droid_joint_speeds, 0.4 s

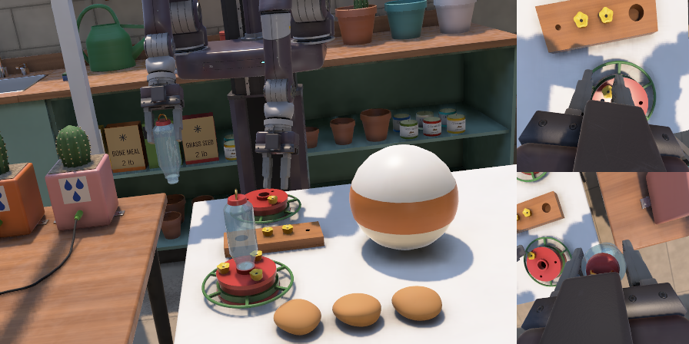R joints -6 28 27 107 -1 -9 1, 500 -143 230, 45 5 -89, 11 -99 0, 56. L joints -9 53 25 94 -2 -18 2, 510 115 102, 42 -8 -90, -15 -99 1, 31. Torso joints 772. Camera 1797 337 616, -92 -19 -34, -16 98 -11

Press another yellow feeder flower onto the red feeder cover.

[0.00, -0.01, 0.00, 0.01, -0.01, -0.01, 0.00, 0.48, 0.19, 0.37, -0.29, -0.61, 0.00, 0.54, 0.00, 0.61, 0.000]
